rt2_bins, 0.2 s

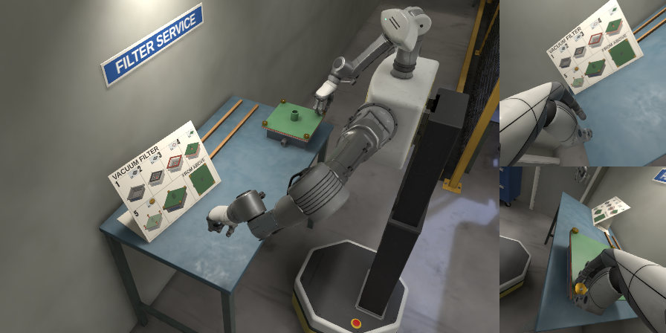R 399 -422 100, -1 0 -100, 45 89 0, 19, tips 16 33 134, 26 67 136, 7 68 135, -11 46 60. L 421 503 174, 0 0 -100, -100 0 0, 9, tips 16 -33 134, 16 -69 135, 7 -47 80, -11 -44 71. Base. Camera -51 1210 1250, 34 -65 -68, -88 -47 0

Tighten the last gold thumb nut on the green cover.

0 128 128 128 128 128 46 246 128 128 128 128 128 128 128 128 128 128 128 128 128 128 128 128 128 128 232 128 128 128 128 128 128 128 128 128 128 128 128 128 128 128
